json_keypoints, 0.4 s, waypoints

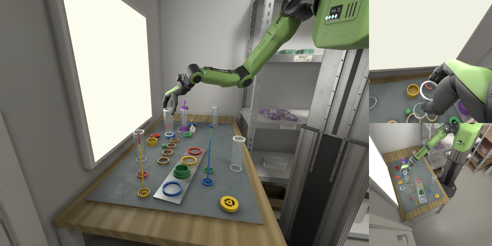R 509 -455 199, 26 5 -96, 27 -96 2, 39, tips 15 19 124, 23 73 125, 6 73 125, -10 42 56. Base. Camera 802 302 412, -43 -85 -32, -89 45 0
{"arm": {"points": [477.6, -461.4, 314.8, 500.9, -427.0, 198.5, 516.8, -483.5, 199.8], "thumb": [15.2, 19.2, 123.9], "index": [23.3, 73.2, 124.9], "middle": [5.7, 72.7, 124.7], "ring": [-10.0, 42.2, 56.2]}, "base": [0.0, 0.0, 0.000]}

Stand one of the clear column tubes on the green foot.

{"arm": {"points": [502.1, -373.5, 323.1, 518.0, -338.2, 207.4, 542.2, -374.7, 207.9], "thumb": [16.2, 49.2, 114.9], "index": [21.7, 57.2, 121.0], "middle": [5.5, 58.0, 119.8], "ring": [-10.0, 43.2, 55.2]}}
